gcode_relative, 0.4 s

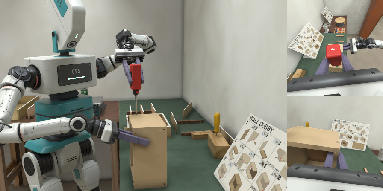R 618 -68 193, 66 66 -34, 71 -71 0, 15. L 489 43 404, 60 -40 -69, -54 -84 1, 42. Base. Camera 1258 -880 577, -61 77 -20, 79 62 -2

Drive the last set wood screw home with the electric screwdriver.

T1 G91 G1 X0.0 Y0.0 Z0.0 A0.0 B0.0 C0.0 S0.0
T2 G91 G1 X0.8 Y0.1 Z-2.4 A0.0 B0.0 C0.0 S31.6
